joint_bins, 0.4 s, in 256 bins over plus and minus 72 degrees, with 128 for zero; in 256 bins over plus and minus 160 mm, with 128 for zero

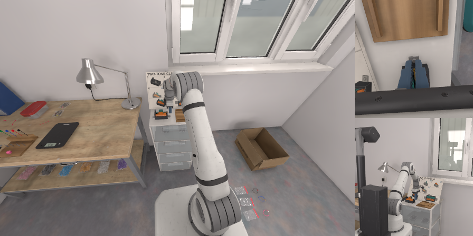R joints -7 47 76 0 57 103, 703 80 937, -1 0 -100, -100 10 1, 5. Torso joints 516. Camera 4 137 1551, 70 -11 -70, -16 -99 0

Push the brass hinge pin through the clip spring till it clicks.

127 128 127 128 128 129 11 128
